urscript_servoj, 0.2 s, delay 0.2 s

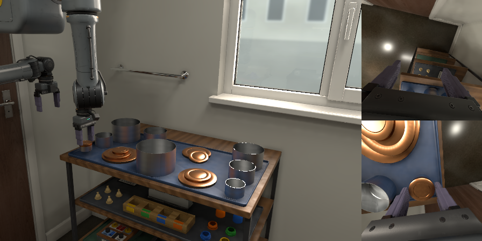R joints -1 3 -46 84 -12 -81 -32, 289 21 71, 0 0 -100, -100 1 0, 59. L joints -20 -4 8 119 -5 -98 -93, 311 275 190, 0 0 -100, 100 0 0, 94. Torso joints 703. Base. Camera -662 -940 576, 86 42 -29, 45 -89 3
servoj([-0.0152, 0.0529, -0.8014, 1.4683, -0.2101, -1.4165, -0.5526]) # right
rq_move(94) # right
servoj([-0.3530, -0.0630, 0.1334, 2.0738, -0.0909, -1.7178, -1.6273]) # left
rq_move(0) # left
set_torso([0.703])
set_base([0.000, 0.000, 0.0000])

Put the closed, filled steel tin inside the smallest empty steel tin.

servoj([-0.1348, 0.0950, -0.6784, 1.7617, -0.2739, -1.6013, -0.6053]) # right
rq_move(105) # right
